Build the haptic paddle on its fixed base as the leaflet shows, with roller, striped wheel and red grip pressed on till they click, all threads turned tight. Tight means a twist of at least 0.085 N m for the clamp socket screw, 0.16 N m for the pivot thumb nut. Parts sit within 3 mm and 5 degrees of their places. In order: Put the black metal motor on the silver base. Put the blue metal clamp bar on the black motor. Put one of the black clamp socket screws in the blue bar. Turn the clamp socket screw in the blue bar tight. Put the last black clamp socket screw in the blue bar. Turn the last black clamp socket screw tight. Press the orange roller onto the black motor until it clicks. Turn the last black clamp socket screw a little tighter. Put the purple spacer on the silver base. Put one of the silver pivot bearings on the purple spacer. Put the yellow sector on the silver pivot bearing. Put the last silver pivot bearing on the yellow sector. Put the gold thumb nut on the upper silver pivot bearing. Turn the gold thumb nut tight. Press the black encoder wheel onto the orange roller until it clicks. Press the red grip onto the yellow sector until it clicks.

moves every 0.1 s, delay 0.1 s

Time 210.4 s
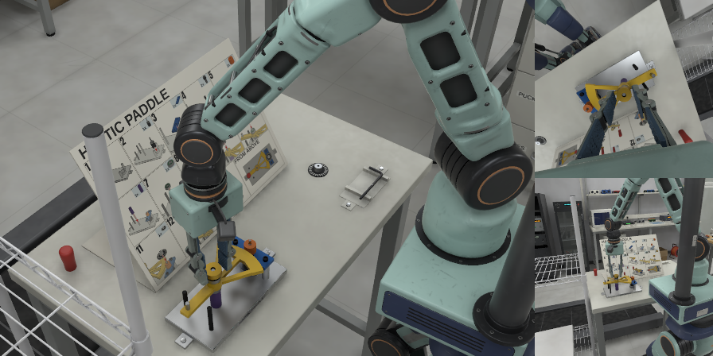C544 R480724428501600501429501429036e540590423

R500500500500444499500
R500500500499444500500e500500509
R501500500499445500500
R501500500500444500500
R500500500500444500500
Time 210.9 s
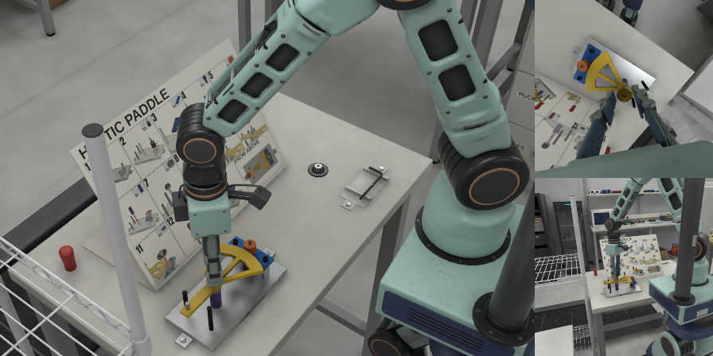C544 R480724428501600500527500404036e540590429

R500500500500445499500
R500500500500444499500
R499500500500445500500
R500500500500444500500
R500500500500445500500
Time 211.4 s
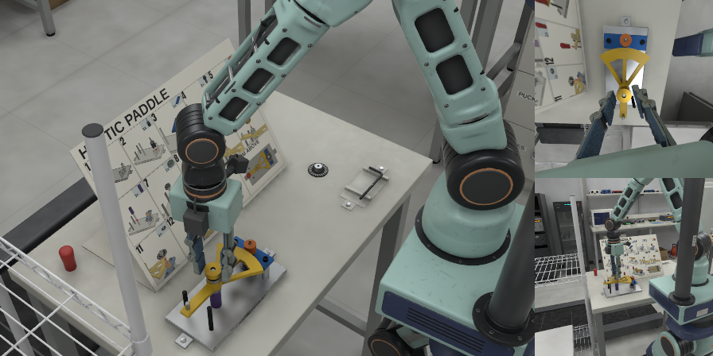C544 R480724428501600501597499477036e540590435

R500501500500444500500
R500501500500444500500
R500501500499445500500
R500501500499445499500
R500500500500457500463e499502508
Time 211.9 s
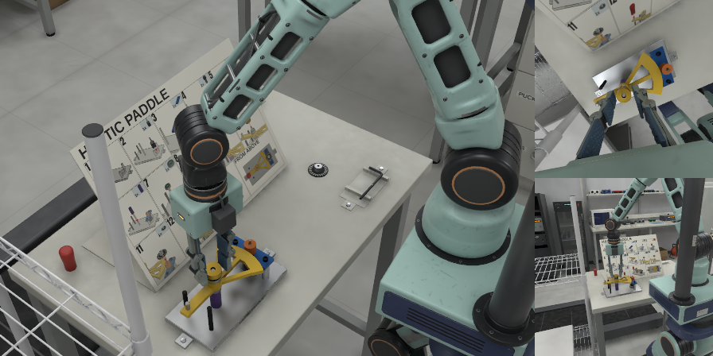C544 R480725428501600500568499573036e539591443

R500500500500479500500
hold
hold
hold
hold
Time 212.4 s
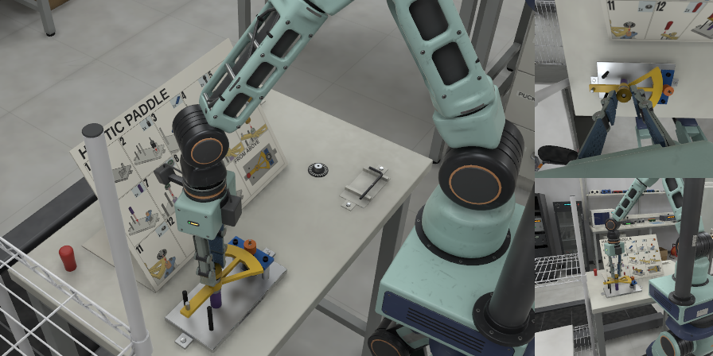C544 R480725428501600500534499594029e539592445

R500500500500513500500
R500500500500536500500
R500500501500551500500
R500500501500555500500
R500500501501555500500
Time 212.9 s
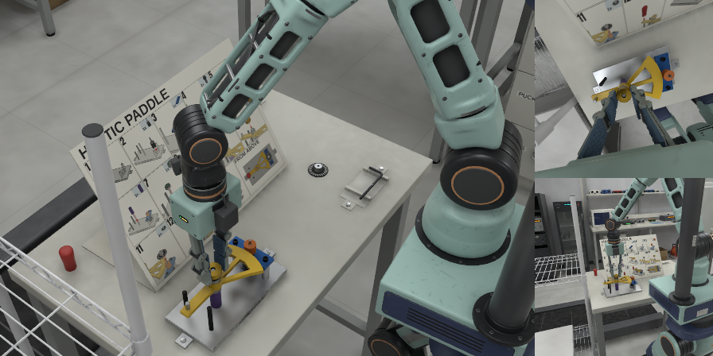C544 R480725428501600500573499569028e539591442

R500500500501556500500
R500500501501555500500
R500500501501555500500
R500500501501556500500
R500500501501555500500
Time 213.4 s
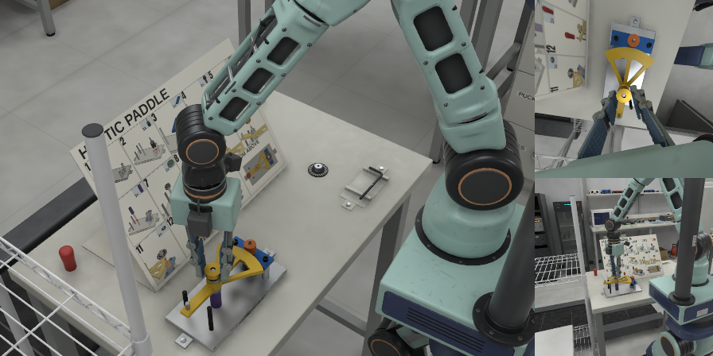C544 R480725428501600500596499470028e539591435

R500500501501556500500
R500500501501555501500
R500500501501556501500e502500484
R500499501501555500500
R500499501501556500500
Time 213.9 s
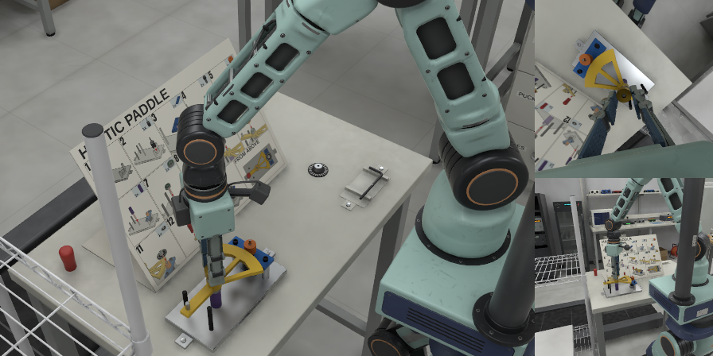C544 R480725428501600500522500402028e540590429

R500499501501556500500
R500499501501556500500
R500499501501555500500
R500499501501555500500
R500499501501555500500
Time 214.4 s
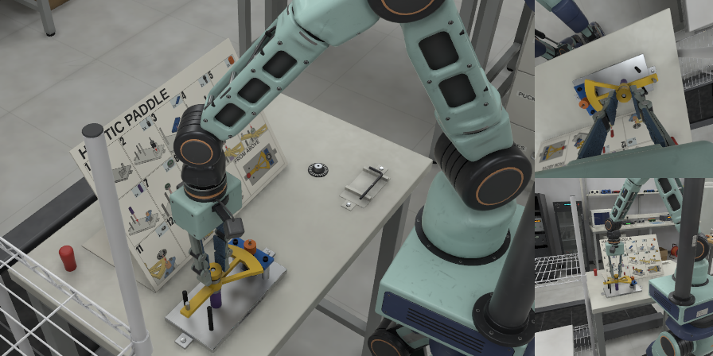C544 R480725428501600500426501433028e540591422

R500499501501556500500
R500499501501556500500
R500499501501556500500e501503481
R500499501501556500500
R500499501501556500500
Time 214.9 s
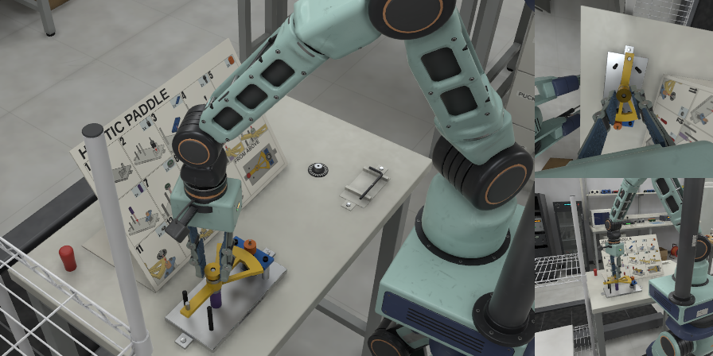C544 R480725428501600500405501531028e540592415

R500499501501556500500
R500499501501543500500
R500499501500520500500
hold
hold
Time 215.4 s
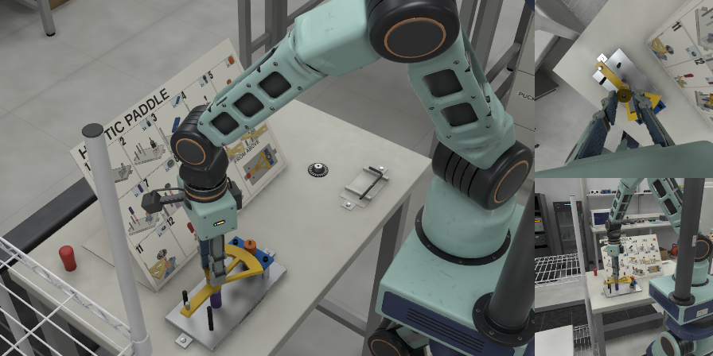C544 R480725428501600500458500591028e540594408

R500499501501499500510
R500499501501499500508
hold
hold
R500500499500496500500
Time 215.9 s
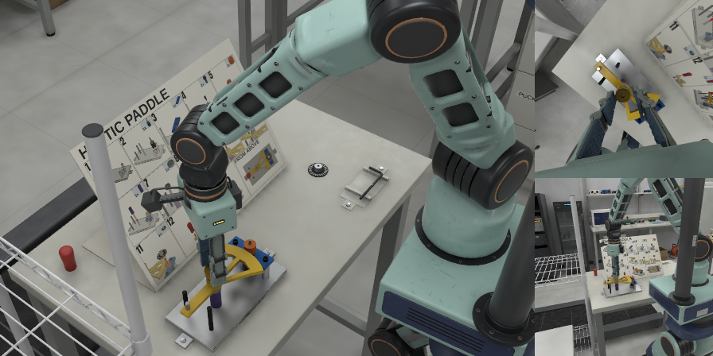C544 R480725428501600501459499591036e540594407

R500500500500477499500
R501500500500456499500
R500500500499446500500
R500500500499445500500
R500500500500445500500
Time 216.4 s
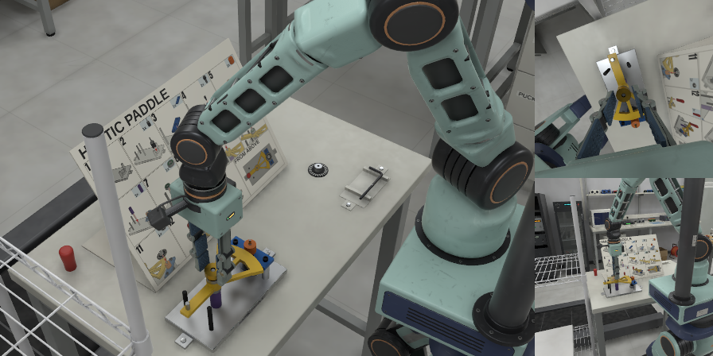C544 R480725428501600501416500555036e540592413

R500500500500445500500
R500499500500444499500
R500499500500445499500
R500500500500445500500
R500500500499445500500
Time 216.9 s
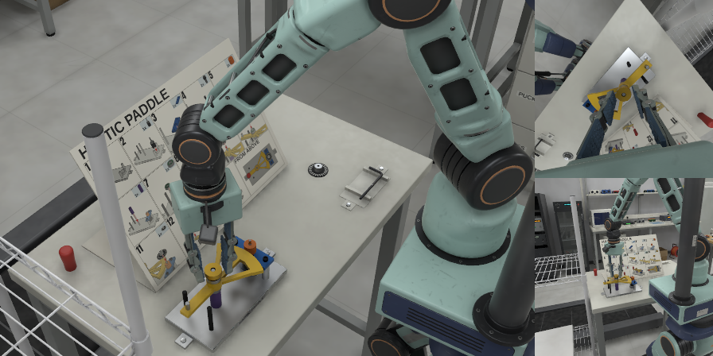C544 R480724428501600501411501454036e540591421

R500500500499445500500
R500500500500445500500e500499508
R501500500500445500500
R500500499500444499500
R500500500500445499500
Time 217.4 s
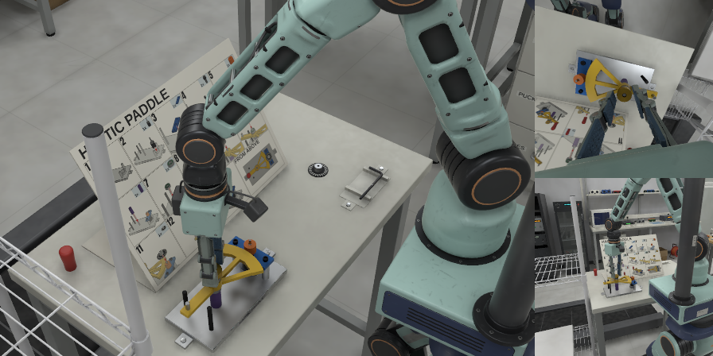C544 R480725428501600500496500400036e540590427

R500500500500445500500
R500500500500444500500
R500500500500444500500
R500500500500445500500
R500500500500445500500
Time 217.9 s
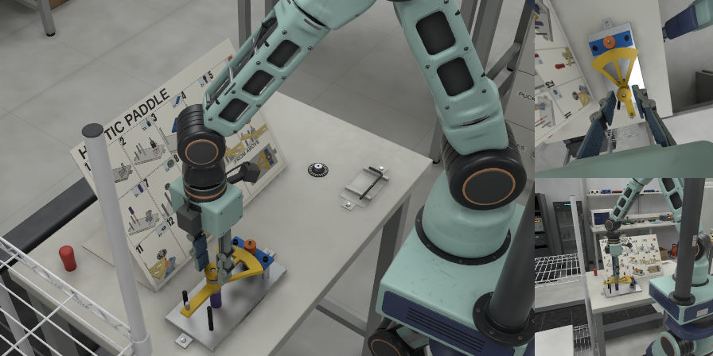C544 R480725428501600501585500448036e540590433

R500500500500445499500
R500500500500445499500
R500501500499445500500
R500501501499444500500e499502510
R500501501500444500500
